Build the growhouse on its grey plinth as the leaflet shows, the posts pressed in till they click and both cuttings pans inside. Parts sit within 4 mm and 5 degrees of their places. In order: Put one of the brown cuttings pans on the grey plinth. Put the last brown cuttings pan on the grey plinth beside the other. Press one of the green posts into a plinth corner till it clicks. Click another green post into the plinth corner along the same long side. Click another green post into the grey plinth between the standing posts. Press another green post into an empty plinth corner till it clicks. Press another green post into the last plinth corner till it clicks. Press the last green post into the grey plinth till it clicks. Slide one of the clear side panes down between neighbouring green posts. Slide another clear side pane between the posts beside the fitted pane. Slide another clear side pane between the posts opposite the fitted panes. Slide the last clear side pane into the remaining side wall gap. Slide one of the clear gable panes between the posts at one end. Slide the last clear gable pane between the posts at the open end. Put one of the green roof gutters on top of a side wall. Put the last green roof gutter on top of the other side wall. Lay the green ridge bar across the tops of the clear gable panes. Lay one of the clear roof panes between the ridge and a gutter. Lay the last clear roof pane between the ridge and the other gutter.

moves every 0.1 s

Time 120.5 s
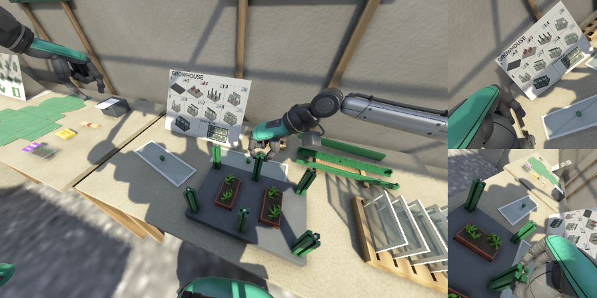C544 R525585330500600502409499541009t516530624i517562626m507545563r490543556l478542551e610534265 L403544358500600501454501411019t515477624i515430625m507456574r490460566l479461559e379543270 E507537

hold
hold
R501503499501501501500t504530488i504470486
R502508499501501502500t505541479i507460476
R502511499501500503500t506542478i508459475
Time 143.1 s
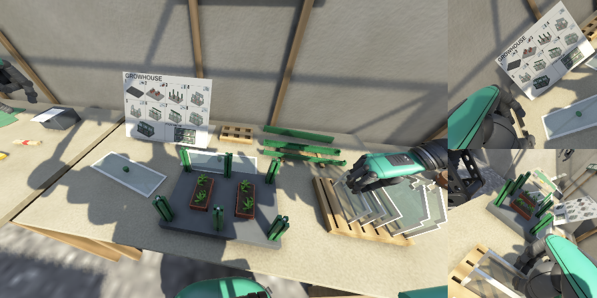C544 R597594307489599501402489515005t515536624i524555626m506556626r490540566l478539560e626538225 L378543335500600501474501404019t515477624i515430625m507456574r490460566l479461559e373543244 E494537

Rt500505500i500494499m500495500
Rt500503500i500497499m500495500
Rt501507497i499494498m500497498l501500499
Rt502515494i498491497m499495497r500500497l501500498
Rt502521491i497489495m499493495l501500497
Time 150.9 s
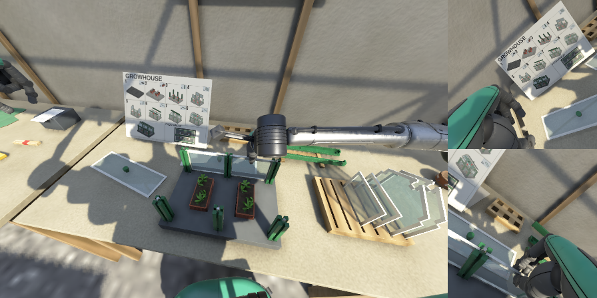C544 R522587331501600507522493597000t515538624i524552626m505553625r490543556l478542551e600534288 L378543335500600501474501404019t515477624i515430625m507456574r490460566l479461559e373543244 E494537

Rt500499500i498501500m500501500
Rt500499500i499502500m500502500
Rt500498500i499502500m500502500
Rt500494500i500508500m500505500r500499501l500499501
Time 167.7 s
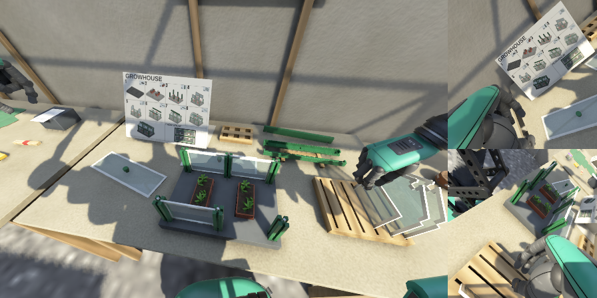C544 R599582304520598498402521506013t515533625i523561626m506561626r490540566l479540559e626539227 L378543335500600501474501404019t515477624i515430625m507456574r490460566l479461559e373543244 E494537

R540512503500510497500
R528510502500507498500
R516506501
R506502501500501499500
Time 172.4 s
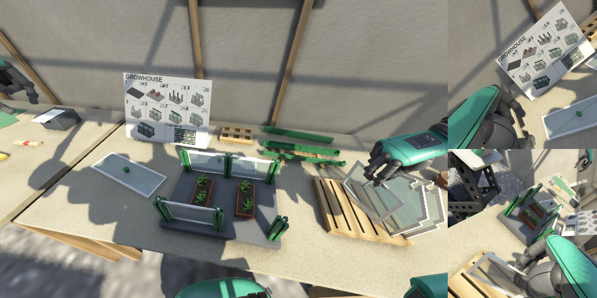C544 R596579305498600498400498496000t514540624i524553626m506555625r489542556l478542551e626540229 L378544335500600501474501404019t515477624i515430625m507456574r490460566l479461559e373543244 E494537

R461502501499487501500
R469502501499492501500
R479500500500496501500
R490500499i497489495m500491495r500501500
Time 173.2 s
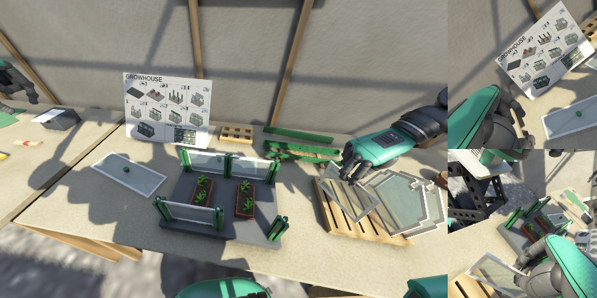C544 R582579306498600497402497483000t515540624i525553625m507554625r490543556l478542551e626537235 L378544335500600501474501404019t515477624i515430625m507456574r490460566l479461559e373543244 E494537

hold
B499498502
B495492507
B490484515
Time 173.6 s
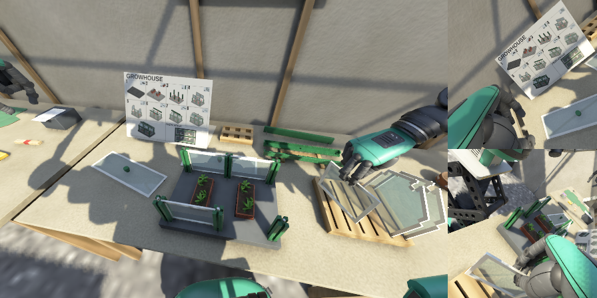C544 R582579306498600497401498483000t515540624i525553625m507554625r490543556l478542551e627537235 L378544335501600500474501404019t515477624i515430625m507456574r490460566l479461559e374543244 E494537

B485476523
Rt504520492m499491496 B481468529
B478463534
B476460537
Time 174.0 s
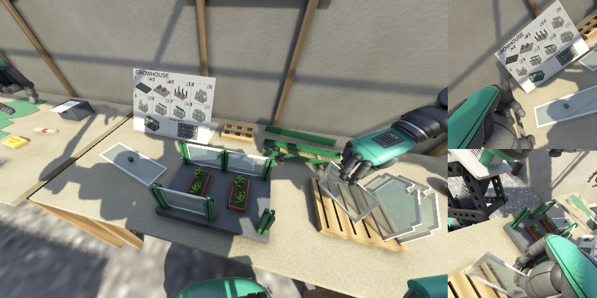C544 R582579306498600497401497483000t515540624i525553625m507554625r490543556l478542551e626537236 L378544335500600501474501404019t515477624i515430625m507456574r490460566l479461559e373543244 E494537

B476459538
B476459538
B477461536
B480466532
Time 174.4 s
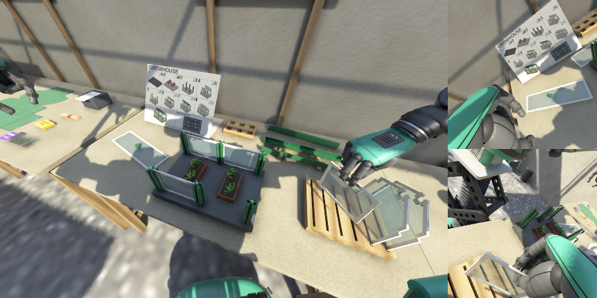C544 R582579306498600497401497483000t515540624i525553625m507554625r490543556l478542551e626537236 L378544335500600501474501404019t515477624i515430625m507456574r490460566l479461559e373543244 E494537

B483472526
B487479520
B492487512
hold
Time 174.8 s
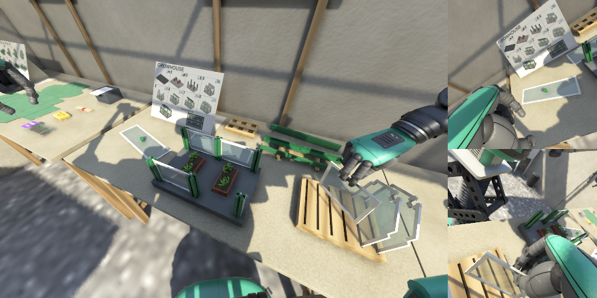C544 R582579306498600497401497483000t515540624i525553625m507554625r490543556l478542551e625537236 L378543335500600501474501404019t515477624i515430625m507456574r490460566l479461559e372543245 E494537

hold
hold
hold
hold
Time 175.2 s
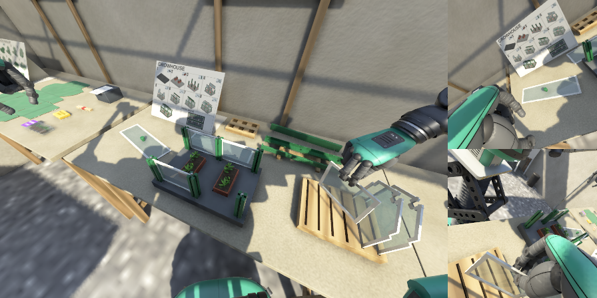C544 R582579306498600497401497483000t515540624i525553625m507554625r490543556l478542551e626537235 L378544335500600501474501404019t515477624i515430625m507456574r490460566l479461559e374543244 E494537

hold
hold
Rt505520492
hold
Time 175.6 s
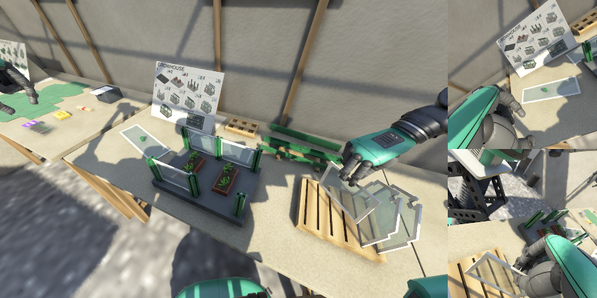C544 R582579306498600497401497483000t515540624i525553625m507554625r490543556l478542551e626537235 L378544335500600501474501404019t515477624i515430625m507456574r490460566l479461559e373543244 E494537

hold
R493495500500499500500
R484490501500497500500
R471485502499493500500
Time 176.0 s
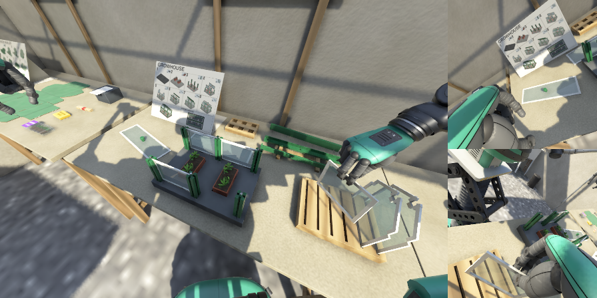C544 R579577306498600497402497481000t516540624i525553625m507554625r490543556l478542551e626536237 L378544335500600501474501404019t515477624i515430625m507456574r490460566l479461559e373543244 E494537

R460482502499489500500
R454480502499487501500
R452479502499485501500
R453477502499483501500
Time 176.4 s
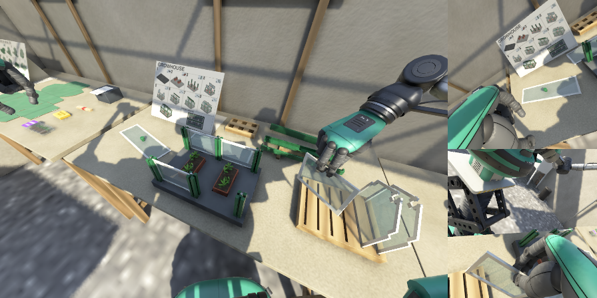C544 R560569307498600495407497463000t516540624i525553625m507554625r490543556l478542551e623531251 L378544335500600501474501404019t515477624i515430625m507456574r490460566l479461559e373543244 E494537

R454476502499482501500
R455477501498482500500e478478543 Le500500500
R455478500498483500500e474478542
R454481500499483500500e470479540
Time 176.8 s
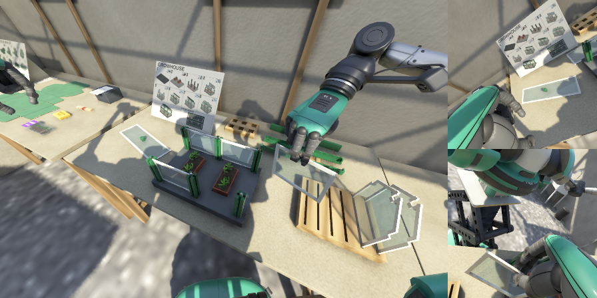C544 R541559308500600492420495440000t516540624i525553625m507554625r490543556l478542551e614522270 L378544335500600501474501404019t515477624i515430625m507456574r490460566l479461559e373543244 E494537

R453485499499482501500e465482540
R451489500499482500500e460486540
R449492500499483500500e456487537
R447495500499483500500e451490535
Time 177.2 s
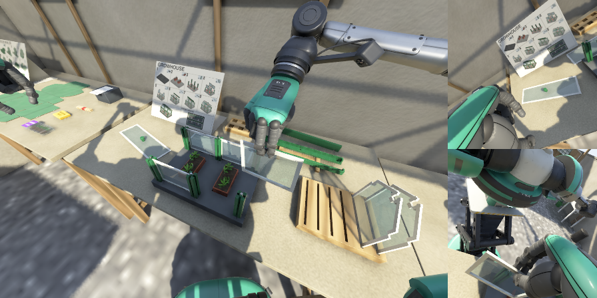C544 R520554308503600491439494421000t516540624i525553625m507554625r490543556l478542551e597515287 L378544335500600501474501404019t515477624i515430625m507456574r490460566l479461559e373543244 E494537

R447497500499484500500e447491531
R449498500499486500500e446493526
R453501500499489500500e449496520
R463502500500493500500
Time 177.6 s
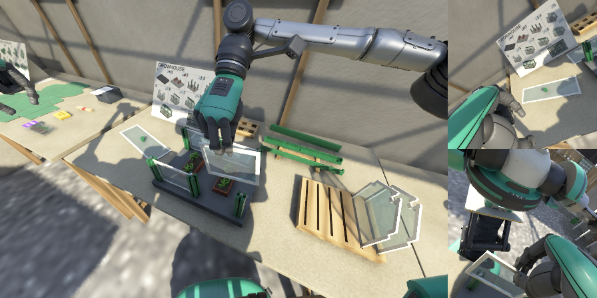C544 R498554309506599489457493410000t516540624i525553625m507554625r490543556l478542551e575513299 L378544336500600501474501404019t515477624i515430625m507456574r490460566l479461559e373543244 E494537

R476503500501496501500
R489502500501499501500
hold
hold
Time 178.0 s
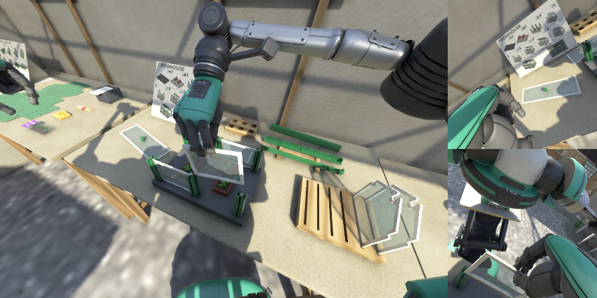C544 R491555309506599490460493409000t516540624i525553625m507554625r490543556l478542551e568513301 L378544335500600501474501404019t515477624i515430625m507456574r490460566l479461559e373543244 E494537

hold
R501501499500505503500
R501503499500509506500
R502506499500507505500e516513499
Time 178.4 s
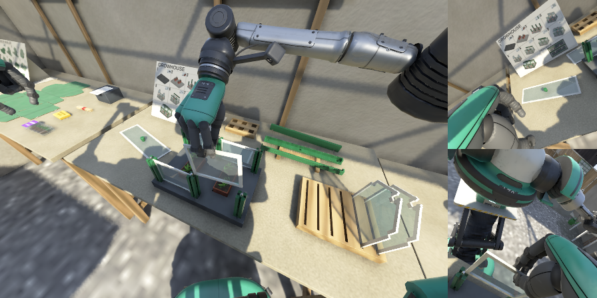C544 R492556308501600490454492412000t516540624i525553625m507554625r490543556l478542551e573514300 L378544335500600501474501404019t515477624i515430625m507456574r490460566l479461559e373543244 E494537

R501509499e507516502
R500511500e502511502
R499509501
R499507500500500501500
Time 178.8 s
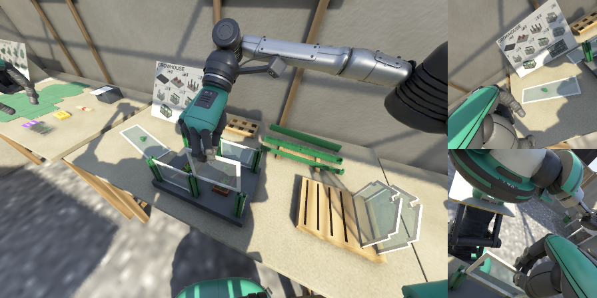C544 R492560308499600490452491413000t516540624i525553625m507554625r490543556l478542551e574519300 L378544335500600501474501404019t515477624i515430625m507456574r490460566l479461559e373543244 E494537

R500506499
R502506499501500502500
R503506499502500503500
R504506498502500504500
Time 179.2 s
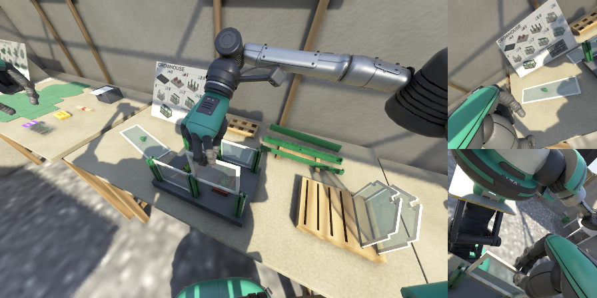C544 R492563308496600492452491413000t516540624i525553625m507554625r490543556l478542551e576521300 L378544335500600501474501404019t515477624i515430625m507456574r490460566l479461559e373543244 E494537

R505505498502500504500
R504503498501500503500
hold
hold
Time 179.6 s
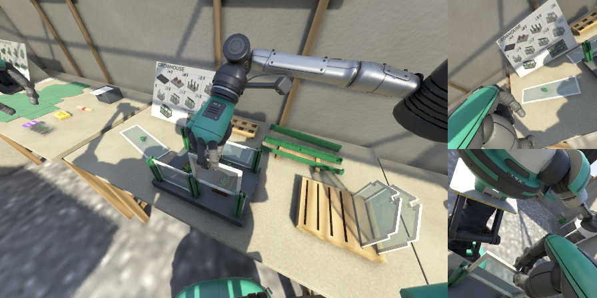C544 R493564308492599493453490412000t516540624i525553625m507554625r490543556l478542551e580522299 L378544335500600501474501404019t515477624i515430625m507456574r490460566l479461559e373543244 E494537

hold
R500505499500500501500
R500511499501500501500
R501517499501500501500e502504500
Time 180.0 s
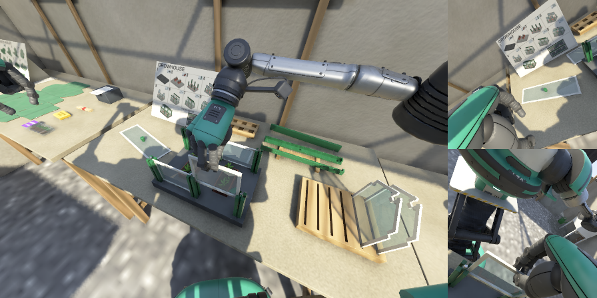C544 R493567308491599494453490412000t516540624i525553625m507554625r490543556l478542551e580523299 L378544335500600501474501404019t515477624i515430625m507456574r490460566l479461559e373543244 E494537

R501520499
R500523500
R500524500
R500524500
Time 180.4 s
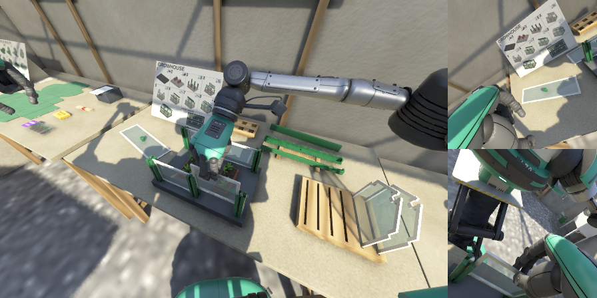C544 R493576307490599494453490412000t516540624i525553625m507554625r490543556l478542551e581527299 L378544335500600501474501404019t515477624i515430625m507456574r490460566l479461559e373543244 E494537

R501524499e499507501
R500521499
R500517500
R500513500
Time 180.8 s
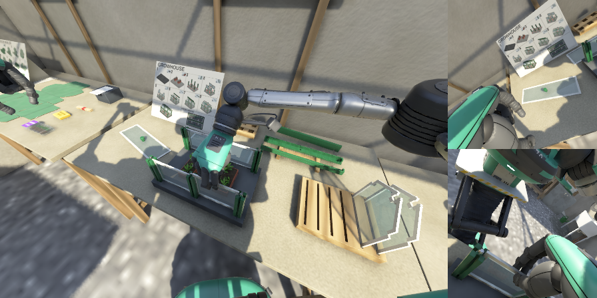C544 R493586307491599494453490412000t516540624i525553625m507554625r490543556l478542551e580530300 L378544335500600501474501404019t515477624i515430625m507456574r490460566l479461559e373543244 E494537

R500508500
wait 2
R500500500
hold
Rt504515495i497492497m499493497
Rt501505498i499497499m499498499
Rt500499500i500501500m500501500
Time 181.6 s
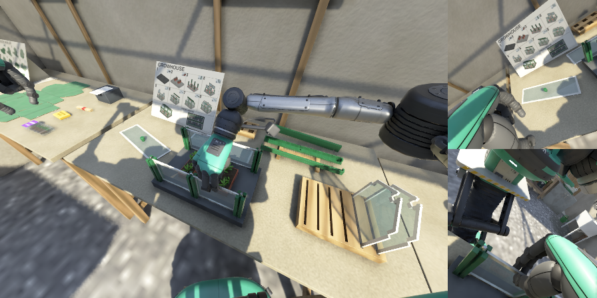C544 R493588307490599494453490412000t516539624i524553626m507554625r490543556l478542551e580531300 L378544335500600501474501404019t515477624i515430625m507456574r490460566l479461559e373543244 E494537

Rt500499500m500501500
Rt500499500i500502500m500502500
Rt500498500i500502500m500502500
Rt500494500i500507500m500505500r500499501l500499501
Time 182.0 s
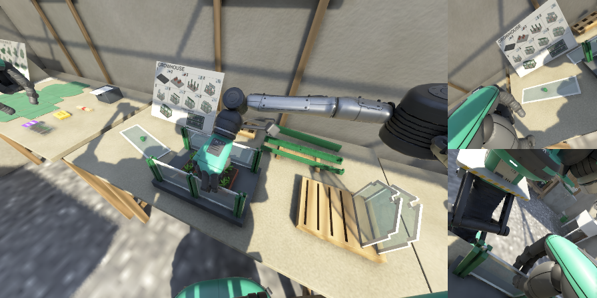C544 R493588307491599494453490412005t515537624i525556626m507557625r490543556l478542551e580532300 L378544335500600501474501404019t515477624i515430625m507456574r490460566l479461559e373543244 E494537

Rr500500503l500500503
Rt500497500i499504500r500499504l501498505
Rt500499500m499501500r501497505l501499503
R500498499r500497504l501498504
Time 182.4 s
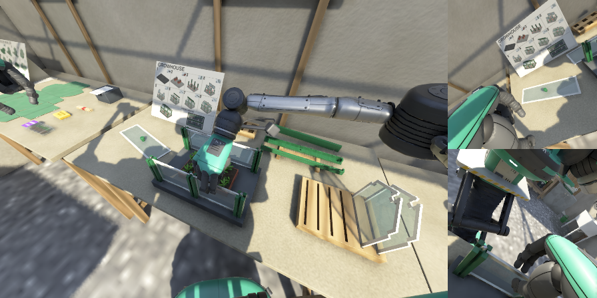C544 R493588307491599494453490412014t515532624i524561626m507561625r490540561l478540555e580532300 L378544335500600501474501404019t515477624i515430625m507456574r490460566l479461559e373543244 E494537

R500491499r500498504l501499504
R503483500r500500502l501499503
R514478501499504499500r500500502l500500502
R527475502499508498500r500501501e526487487
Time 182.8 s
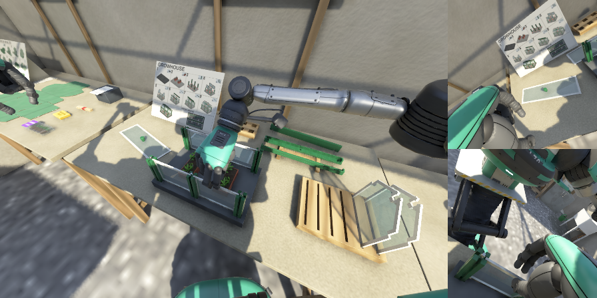C544 R497581308491599494449490414014t515532624i524561626m506561625r490539565l479539559e583529299 L378544335500600501474501404019t515477624i515430625m507456574r490460566l479461559e373543244 E494537

R538474503498512497500r500501501e535485480
R545475503497515497500r500501501
R546477503497516497500
R545480502496516497500
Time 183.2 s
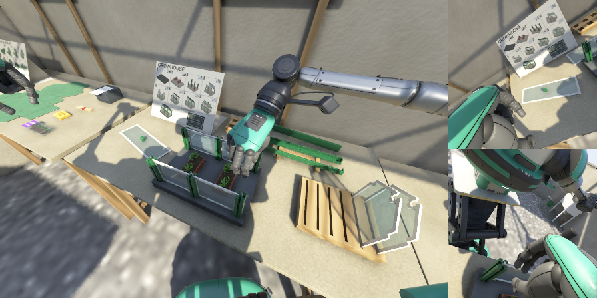C544 R515570309493599492432490428014t515532624i524561626m506561625r490540566l478539560e599525288 L378544335500600501474501404019t515477624i515430625m507456574r490460566l479461559e373543244 E494537

R543483502496517496500e532496469
R542486502496517496500
R542488502496517497500
R542492501495517498500
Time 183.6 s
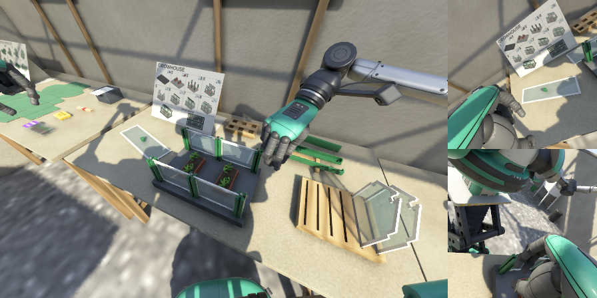C544 R534565309495599488415489448014t515532624i524561626m506561625r490540566l478539560e612526275 L378544336500600501474501404019t515477624i515430625m507456574r490460566l479461559e373543244 E494537

R542494501495517498500
R541496500495517497500
R541498500495517498500
R540499499496517498500
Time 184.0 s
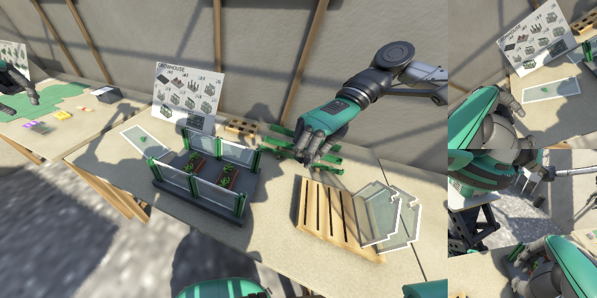C544 R552564309493598482405488473014t515532624i524561626m506561625r490540566l478539560e620529260 L378544336500600501474501404019t515477624i515430625m507456574r490460566l479461559e373543244 E494537

R541501498496517498500
R542503497495517499500
R542504497495517500500
R543505496495516500500
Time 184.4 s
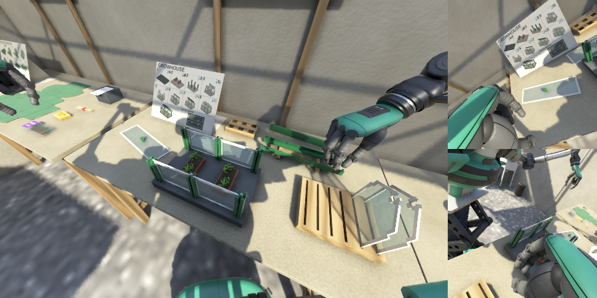C544 R569565307488597477401488499014t515532624i524561626m506561625r490540566l478539560e625533246 L378544336500600501474501404019t515477624i515430625m507456574r490460566l479461559e373543244 E494537

R544506496495516500500e504510472
R545508495495517500500e503511473
R548509493495517500500e502511473 Le501503502
R550509492496516500500
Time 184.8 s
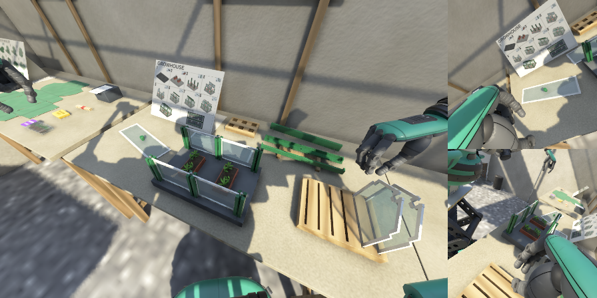C544 R589567304481595474404488524014t515532624i524561626m506561625r490540566l478539560e626536233 L378543335500600501474501404019t515477624i515430625m507456574r490460566l479461559e373544244 E494537

R549510492496515501500
R545512492496513501500
R534509494498509500500
R522508496499505500500
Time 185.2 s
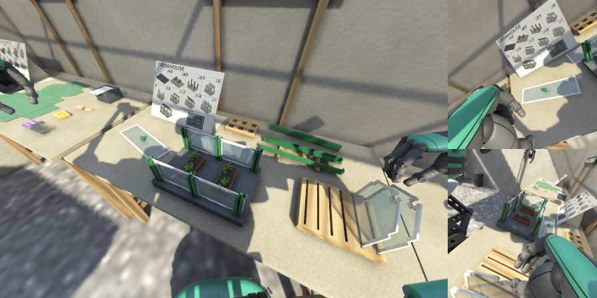C544 R606572301475593474410487541014t515532624i524561626m506561625r490540566l478539560e626538227 L378544335500600501474501404019t515477624i515430625m507456574r490460566l479461559e373544245 E494537

R511505498499503500500
hold
hold
hold
hold
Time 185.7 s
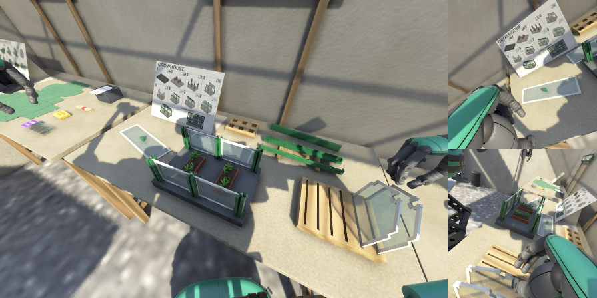C544 R608573301475593474410488542014t515532624i524561626m506561625r490540566l478539560e626538226 L378544335500600501474501404019t515477624i515430625m507456574r490460566l479461559e373544245 E494537

R499505500
R499511500
R499515500
R499516500
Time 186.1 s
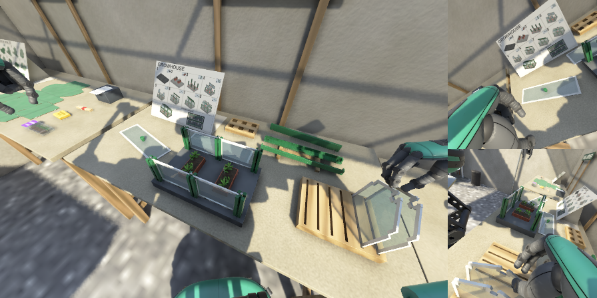C544 R607578301475593474410488542014t515532624i524561626m506561625r490540566l478539560e626538226 L378544335500600501474501404019t515477624i515430625m507456574r490460566l479461559e373544245 E494537

R499515500
R499513500
R500507500
R500502500
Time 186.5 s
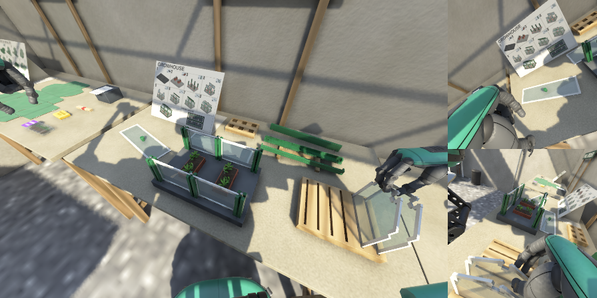C544 R607582301475593474410488542014t515532624i524561626m506561625r490540566l478539560e626538226 L378544335500600501474501404019t515477624i515430625m507456574r490460566l479461559e373544245 E494537

hold
Rt500503500i500496500m500497500
Rt500505500i500494500m500495500
Rt500505500i500494500m500495500
Rt500505500i500493500m500495500
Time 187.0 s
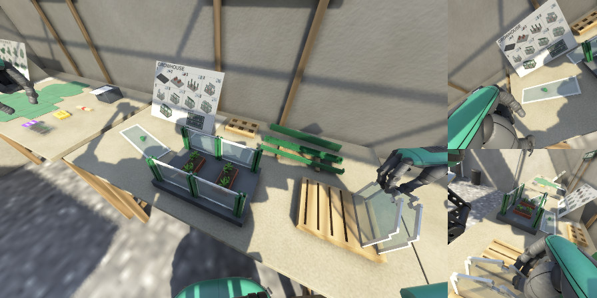C544 R607582301475593474410488542004t515537624i524556626m506556625r490540566l478539560e626538226 L378544335500600501474501404019t515477624i515430625m507456574r490460566l479461559e373544245 E494537

Rt500505500i500494500m500495500
Rt500501500i500497499m500497500
Rt500508497i499495497m500497498r500500499l501500499
Rt501516493i498492496m500495496r500500497l501500497
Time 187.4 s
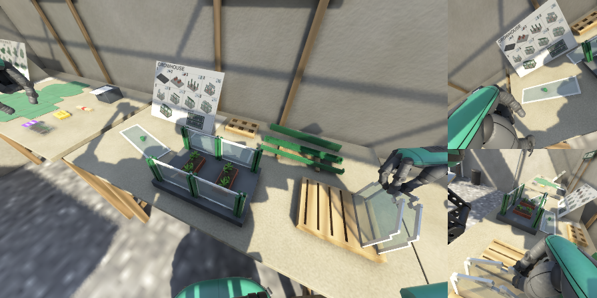C544 R607582301475593474410488542000t515537625i524551626m506552625r490540565l479539559e626538226 L378544335500600501474501404019t515477624i515430625m507456574r490460566l479461559e373544245 E494537

Rt502523490i498492496m499493495
Ri498493496m499494497r500500497l501500497
Rt502523491i497491496m499493497r500500497l501500497
Rt502522492
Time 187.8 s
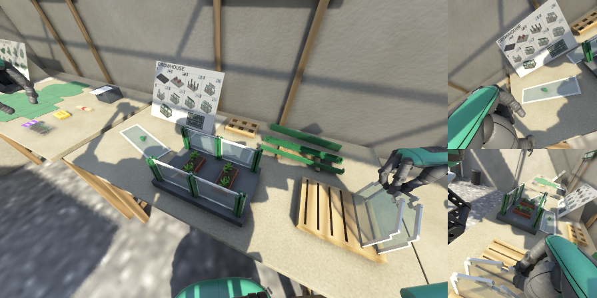C544 R607582301475593474410488542000t515537624i523551626m505551624r490540561l479539555e626538226 L378544335500600501474501404019t515477624i515430625m507456574r490460566l479461559e373544245 E494537

Rr500500497l500500498
R500499500
R500492500i498492496m500494497r500501497l500501498e499503500
R500483500e500504500 Le499497498
R495477502
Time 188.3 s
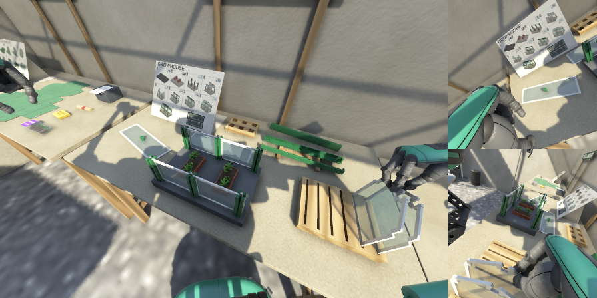C544 R607579300475593474410488542000t515537625i523551626m506551624r491541558l479540553e625539225 L378544335500600501474501404019t515477624i515430625m507456574r490460566l479461559e373543244 E494537

R487474506r499501498l500501499
R474475512
R463475518
R456476521501500500500t504523491i499493497r500502499l500501499
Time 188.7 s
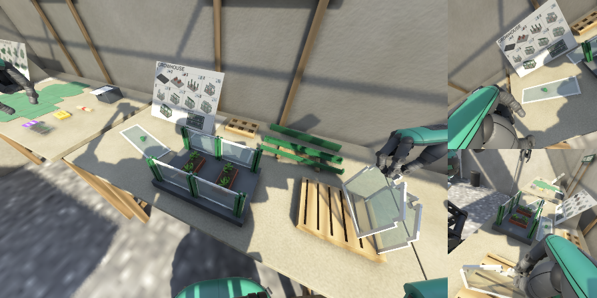C544 R597569306475593474410488542000t514537625i523550625m506552625r490542556l479541552e626538230 L378544335500600501474501404019t515477624i515430625m507456574r490460566l479461559e373543244 E494537

R454477521
R455478520501500500500
R455478520501500499500
R454478520
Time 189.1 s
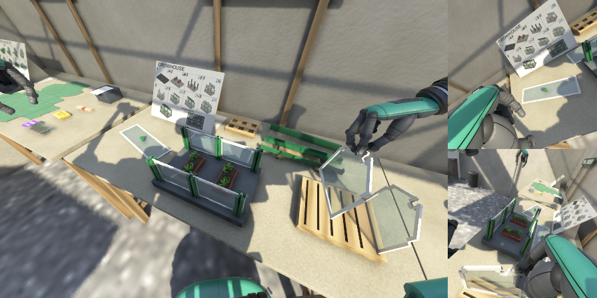C544 R578559315476594475410489542000t514537625i524549625m506553625r490543556l478542551e626534240 L378544335500600501474501404019t515477624i515430625m507456574r490460566l479461559e373543244 E494537

R454479520
R454479520500500500500
R453480519501500499500
R453480519t505523491e488485534
